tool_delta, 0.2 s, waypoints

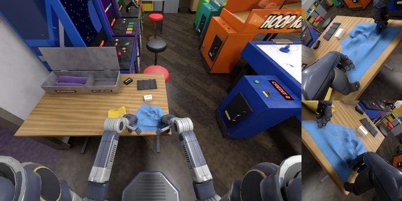R 91 681 314, 2 100 -5, -35 5 94, 41, tips 15 19 124, 21 74 125, 4 75 126, -12 75 122, -28 76 109. L -111 677 315, -1 100 -5, -34 -5 -94, 40, tips 15 -19 124, 21 -74 126, 4 -74 125, -13 -75 121, -27 -77 109. Base. Head 0 52. Camera 710, 0 79 61, 100 0 0

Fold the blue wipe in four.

R500500501500500500501t500500500i500501500m500501500r500500500l500500500 L501500505500500500501t500500500i500500500m500500500l500500500 B500500500
